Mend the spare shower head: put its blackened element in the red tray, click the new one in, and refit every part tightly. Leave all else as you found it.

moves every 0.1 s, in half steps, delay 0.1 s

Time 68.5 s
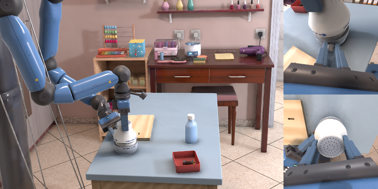C519 R474678663500600499510499401060e398627638 L468698676547550427412535467018e378626746

R500512500
R500508500500508500500
R500506500500546500500
R500506500500588500500
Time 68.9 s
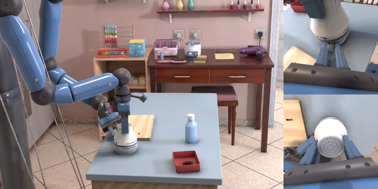C519 R474680663500600500503500400060e399626638 L468698676547550427412534467018e378626746

R500506500500606500500
R500506500499610498500
R500506500499612498500
R500506500499612498500
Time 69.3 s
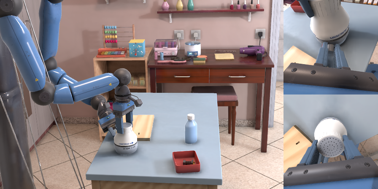C519 R474680663500600500431500427060e399626638 L468698676547550427412534467018e378626746

R500506500499612498500
R500506500499610498500
R500506500499610498500
R500504500499612498500
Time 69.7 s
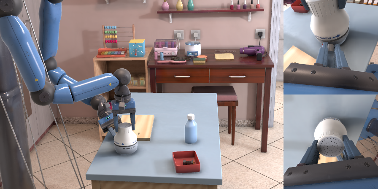C519 R474680663500600500400500502060e398627638 L468698676547550427412534467018e378626746

R500504500499612498500
R500504500500610500500
R500504500500610500500
R500504500499612498500
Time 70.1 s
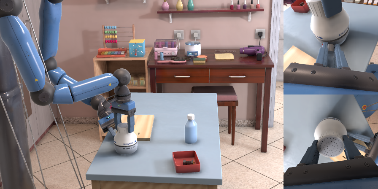C519 R474680663500600500434500576060e398627638 L468698676547550427412534467018e378626746

R500504500499612498500
R500504500500610500500
R502504499500610500500
R502504499500610500500
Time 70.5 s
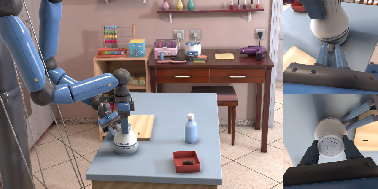C519 R474680663500600500512500599060e398627638 L468698676547550427412534467018e378626746

R500502500500612500500
R500502500500612500500
R500502500500610500500
R500502500500610500500
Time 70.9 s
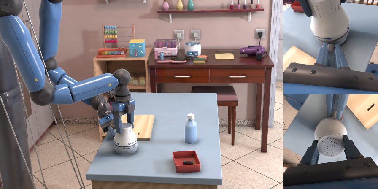C519 R474680663500600500575500566060e398627638 L468698676547550427412534467018e378626746

R500502500500612500500
R500502500500612500500
R500502500500610500500
R500502500500610500500
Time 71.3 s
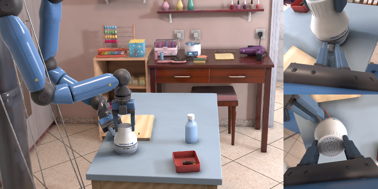C519 R474680663500600500599500488060e398627638 L468698676547550427412534467018e378626746

R500502500500610500500
R500502500500604500513
R500502500500566500500
hold
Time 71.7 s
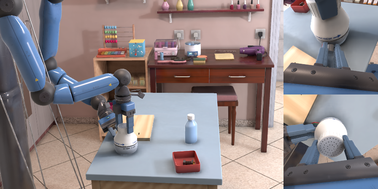C519 R474680663500600500559500420060e399626638 L468698676547550427412534467018e378626746

hold
hold
hold
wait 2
R500498500500454500500
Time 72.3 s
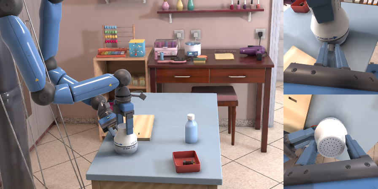C519 R474681663500600500551500414073e399626638 L468698676547550427412534467018e378626746

R500498500500408500500
R500500500500392500500
R499500498500390500500
R499500498500390500500
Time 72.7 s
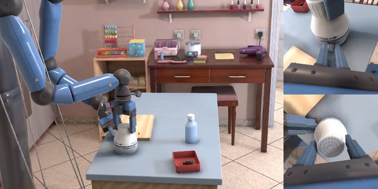C519 R474681663500600500593500463073e398627638 L468698676547550427412534467018e378626746

R500500500500392500500
R500500500498390501500
R500500500498390501500
R500498500500390500500
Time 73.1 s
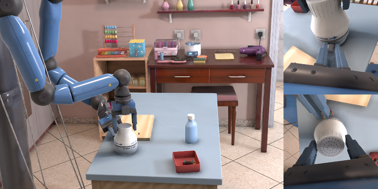C519 R474681663500600499594500535073e398627638 L468698676547550427412534467018e378626746

R500498500501390502500
R500500500501390502500
R500500500500392500500
R498500501500392500500
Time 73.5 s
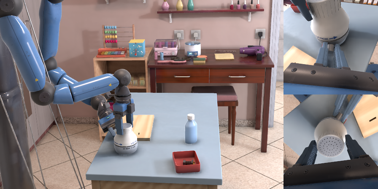C519 R474681663500600500537500593073e398627638 L468698676547550427412534467018e378626746

R498500501498390501500
R500500500498390501500
R500500500500390500500
R500500500500390500500
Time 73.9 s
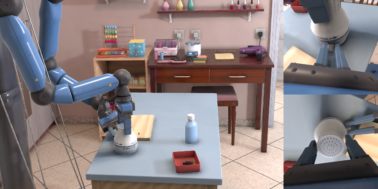C519 R474681663500600499447501585073e398627638 L468698676547550427412534467018e378626746

R500498500500390500500
R500498500500390500500
R500500500500392500500
R500500500498392501500
